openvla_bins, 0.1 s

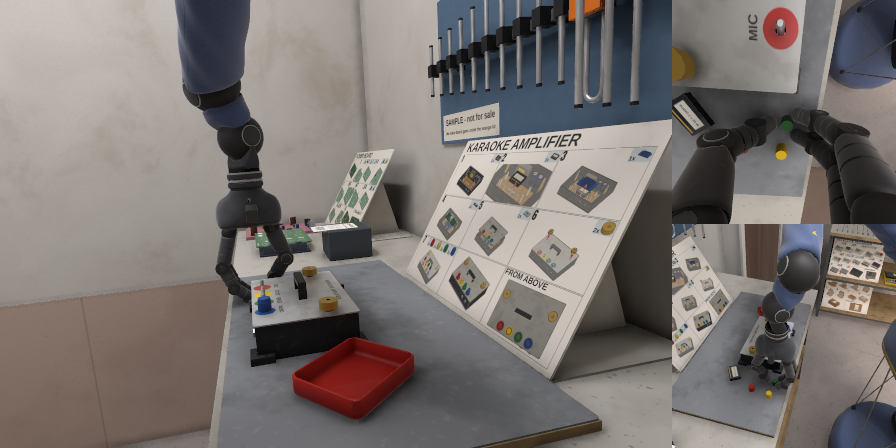R -142 112 747, 7 98 16, -97 11 -20, 17, tips 0 -21 177, 15 19 178, -15 19 178. Base. Camera 252, -7 -98 -16

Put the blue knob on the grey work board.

128 123 127 128 128 128 29 128 128 128 128 128 128 128 128 128 128 128 128
